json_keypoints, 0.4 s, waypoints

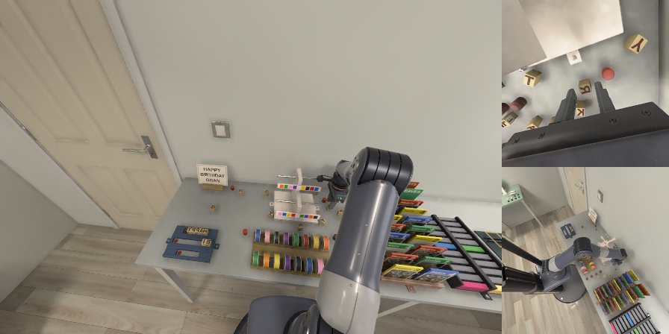R 580 -182 50, -1 0 -100, 100 -5 -1, 35. Base. Camera 26 161 730, 76 8 -65, 10 -100 0
{"arm": {"points": [580.7, -181.6, 169.5, 552.5, -180.5, 49.8, 607.0, -183.2, 49.3]}, "base": [0.0, 0.0, 0.000]}

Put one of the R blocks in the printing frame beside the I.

{"arm": {"points": [580.2, -180.3, 146.3, 551.9, -179.0, 26.5, 606.4, -182.1, 26.1]}}
